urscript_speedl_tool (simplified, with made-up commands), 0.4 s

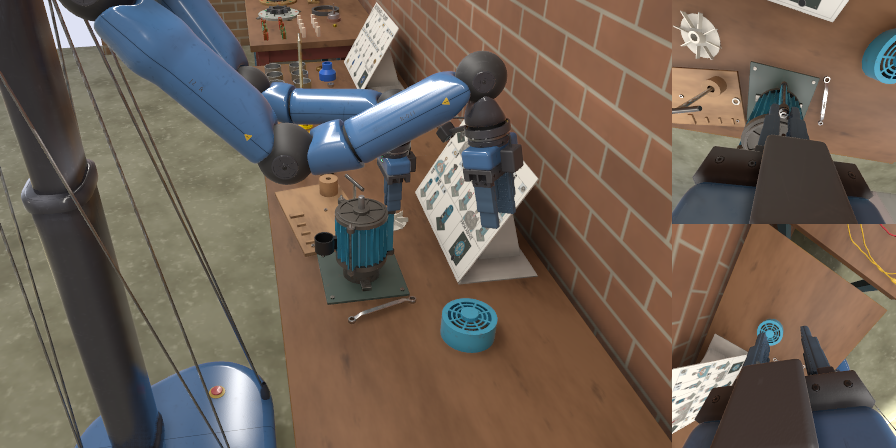R 252 540 848, 20 97 -17, -64 0 -77, 46. L 110 712 1169, 1 100 0, 19 0 -98, 16. Base. Camera 906, -1 55 84, 100 2 0

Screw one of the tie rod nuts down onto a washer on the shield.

right: speedl(in_tool([0.000, 0.000, 0.000, 0.00, 0.00, 0.00]), a=5)
right: rq_move(129)
left: speedl(in_tool([-0.002, -0.001, -0.001, 0.00, -0.02, -2.20]), a=5)
left: rq_move(213)
set_base([0.000, 0.000, 0.000])
